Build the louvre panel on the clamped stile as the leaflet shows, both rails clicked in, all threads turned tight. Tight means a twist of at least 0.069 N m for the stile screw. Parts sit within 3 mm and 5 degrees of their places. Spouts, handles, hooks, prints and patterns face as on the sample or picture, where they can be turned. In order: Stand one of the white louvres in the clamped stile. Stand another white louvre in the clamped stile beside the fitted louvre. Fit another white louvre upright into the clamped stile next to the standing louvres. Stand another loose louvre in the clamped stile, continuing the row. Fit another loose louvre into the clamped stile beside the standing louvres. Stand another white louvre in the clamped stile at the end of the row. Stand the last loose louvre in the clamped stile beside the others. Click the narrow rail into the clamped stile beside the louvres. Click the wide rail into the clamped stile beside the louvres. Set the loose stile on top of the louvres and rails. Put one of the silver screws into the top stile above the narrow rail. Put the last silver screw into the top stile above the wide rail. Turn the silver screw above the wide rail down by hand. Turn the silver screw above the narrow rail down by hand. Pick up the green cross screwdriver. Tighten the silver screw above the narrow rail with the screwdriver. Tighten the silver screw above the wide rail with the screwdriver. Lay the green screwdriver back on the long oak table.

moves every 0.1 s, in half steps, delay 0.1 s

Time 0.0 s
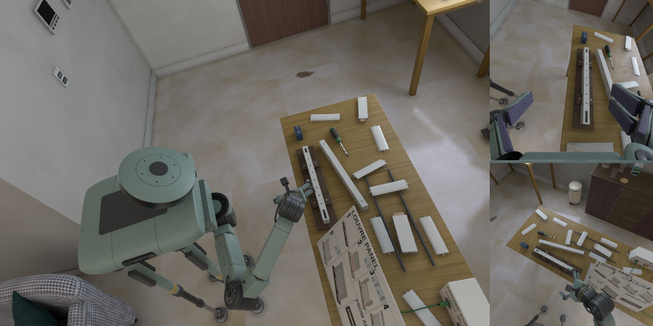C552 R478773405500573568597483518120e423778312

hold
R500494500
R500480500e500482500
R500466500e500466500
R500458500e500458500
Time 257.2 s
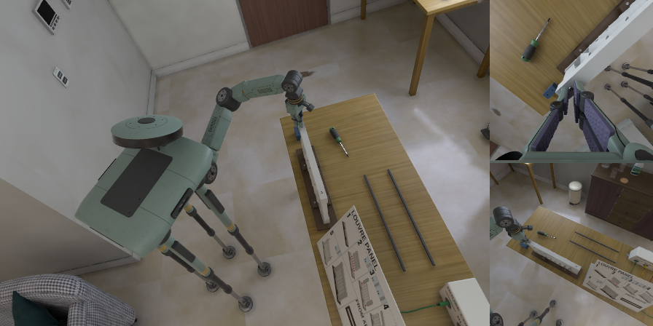C552 R493776496500600500422500437007e416749527

R505502503500614500500e503500497
R506502501501614502500e503496495
R507502499501616502500e505500496
R506502498500616500500e503496497
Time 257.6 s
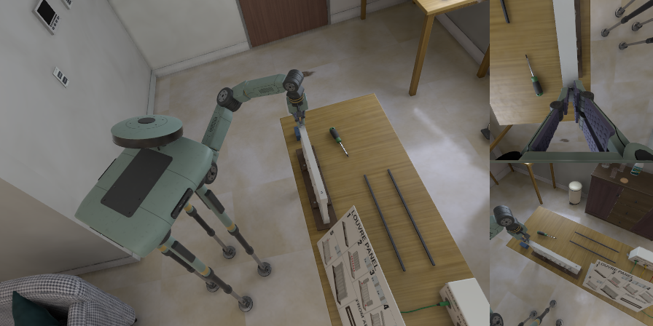C552 R495776496500600500402500519007e417750526

R505502496500616500500
R505502496500616500500e505500496
R503502495500616500500e502496496
R501502494500614500500
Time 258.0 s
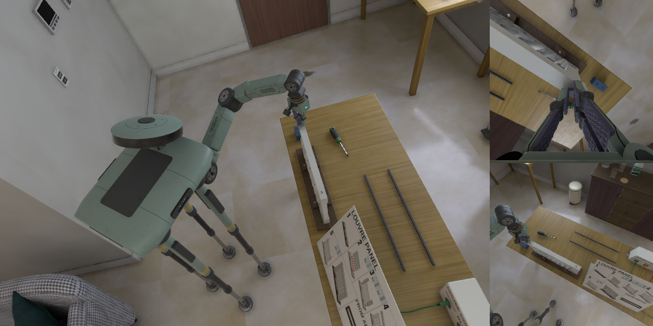C552 R496776496500600500443500582007e418750526

R501502494500610500500
R500502497500566500500
R499502498500524500500
R500502500
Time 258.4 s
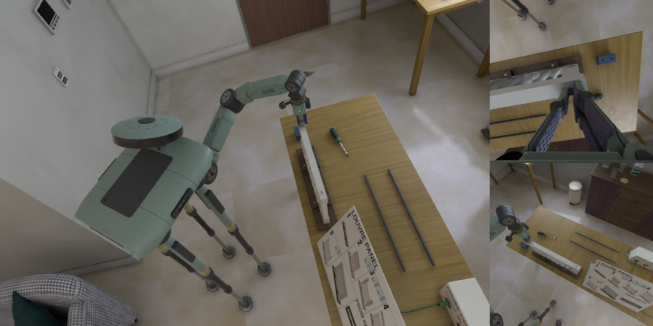C552 R496776495500600500511500599007e419752526

hold
R500502500500500500510
R500502500500500500507
hold
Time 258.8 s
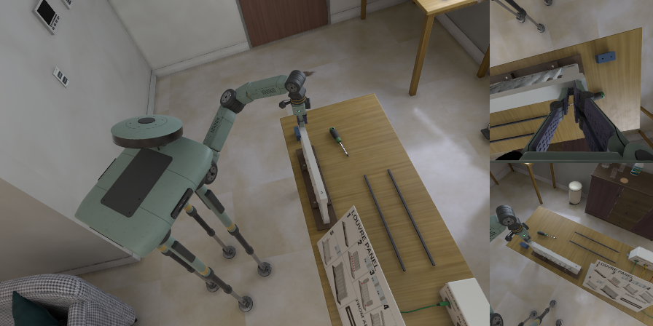C552 R496776495500600500514500599009e420752526

hold
hold
hold
hold
hold
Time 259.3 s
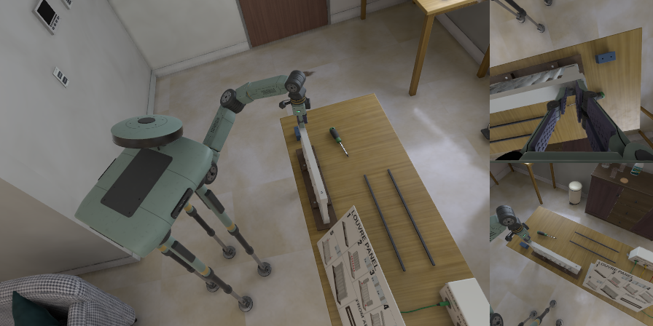C552 R496777495500600500513500599014e420752526

R500502500
hold
R500500500
hold
hold
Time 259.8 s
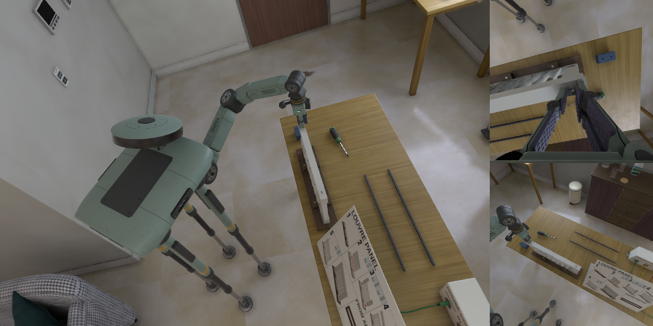C552 R496777495500600500513500599014e420752526

hold
hold
hold
R500496500
R500492500500492500500
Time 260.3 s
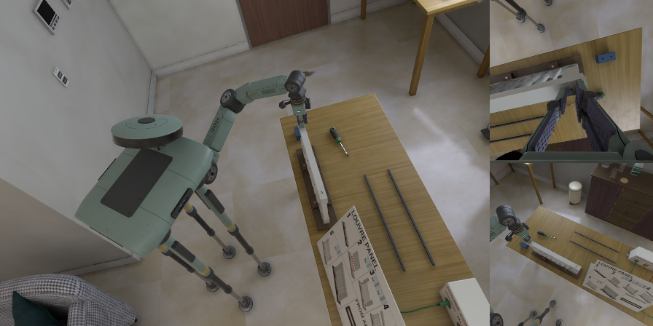C552 R496777495500600500513500599014e420752526

R500494503500452500500
R499500506500408500500
R498502507500388500500
R497500505500386500500
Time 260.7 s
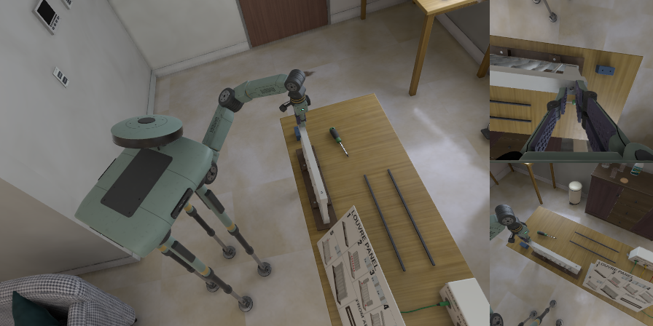C552 R496776496500600500456500590014e417748525

R495500504500384500500
R495498504500384500500
R495500504500384500500
R494500502500384500500
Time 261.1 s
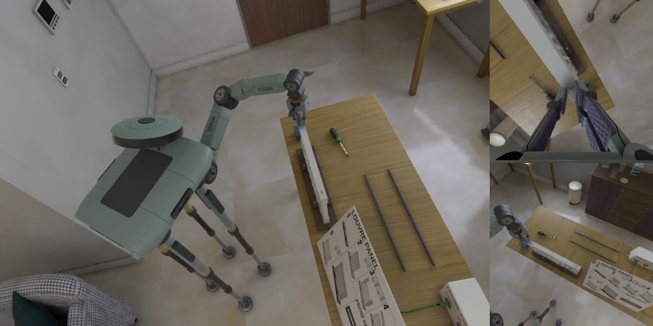C552 R495776496500600500406500535014e414744525

R493500501500382500500e489488499
R493500498500386500500e494498502
R493500498500386500500e495500504
R495500497500382500500e494496499
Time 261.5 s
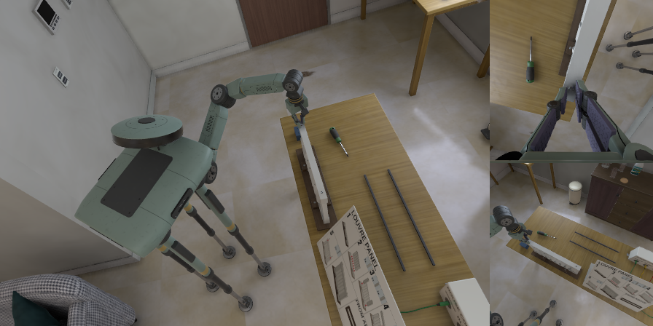C552 R494776496500600500413500450014e412741524

R496500495500384500500e497500500
R498500494500384500500e501504502
R499500493500384500500e500500500
R499500493500384500500e504506502
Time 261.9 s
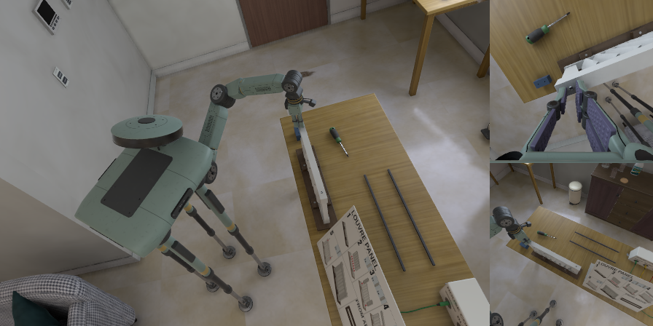C552 R493776495500600500483500401014e411740524

R501500494500382500500
R503502495500384500500e503500497
R503500495500382500500e504502499
R506500495500384500500e508508501
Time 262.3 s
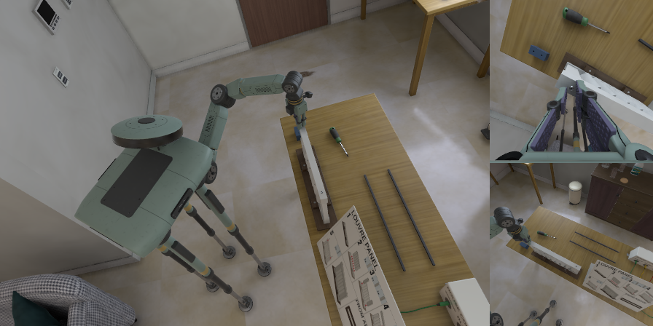C552 R493776494500600500566500425014e412740524

R506500498500386500500e505498496
R506502498500386500500e503502497
R506502501500386500500e502498496
R506502501500384500500e504502499
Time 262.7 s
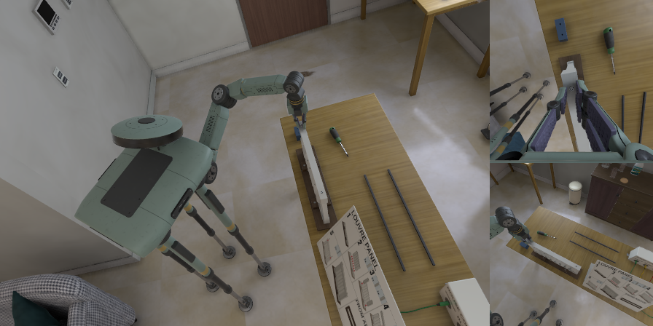C552 R494776493500600500600500503014e413741523

R506502501500384500500
R505502503500392500485e495480491
R503500503500434500500
R501498502500478500500
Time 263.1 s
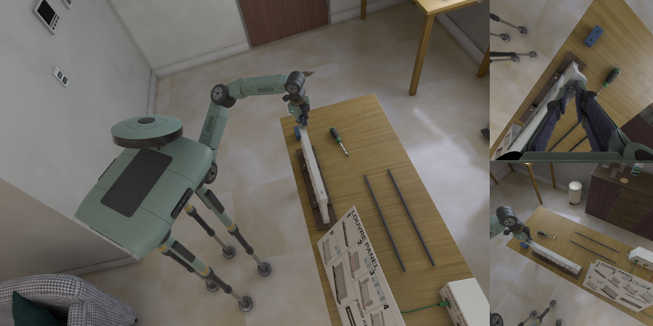C552 R496776494500600500567500574013e413738522

hold
R500500500
hold
hold
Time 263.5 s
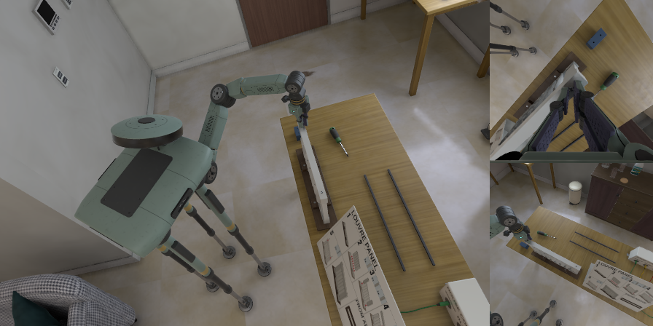C552 R496776494500600500564500577007e413738522

hold
R499500498500548500500
R495500497500598500500
R495500497500616500500
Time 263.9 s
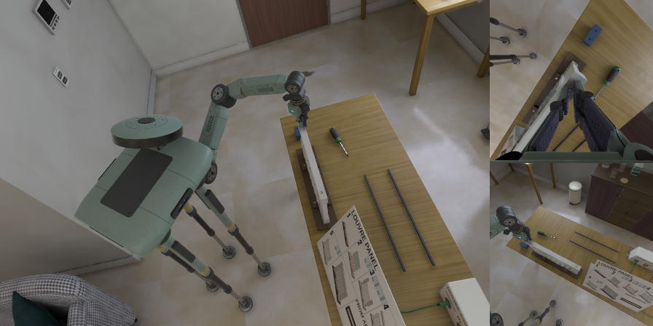C552 R495776494500600500582500558007e413739522

R493500498500614500500e511536514
R493500501500618500500
R493500501500614500500
R494500502500614500500
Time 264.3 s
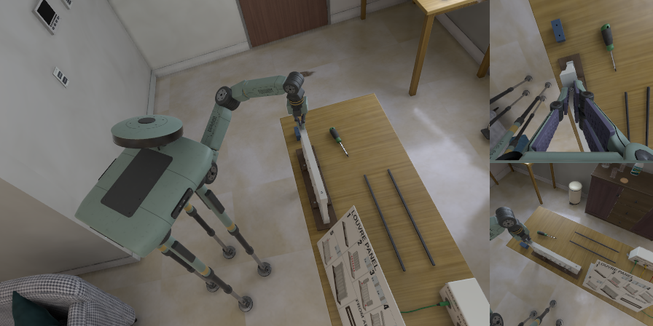C552 R494776493500600500597500474007e415746525

R495500504500616500500e502514506
R495500504500616500500e498506504
R497500505500618500500e494498502
R498500507500616500500e498498501
